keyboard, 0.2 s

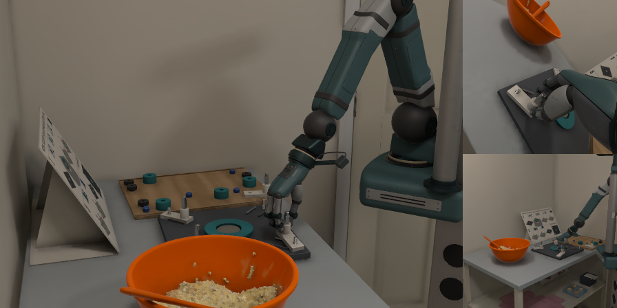R 120 545 1285, 0 100 0, -81 0 -58, 15, tips 13 31 124, 24 63 125, 7 59 125. Base. Camera 606, 0 28 96, 100 0 0

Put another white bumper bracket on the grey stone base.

> a9 s7 x15 thumb 1 1 0 middle 0 1 0
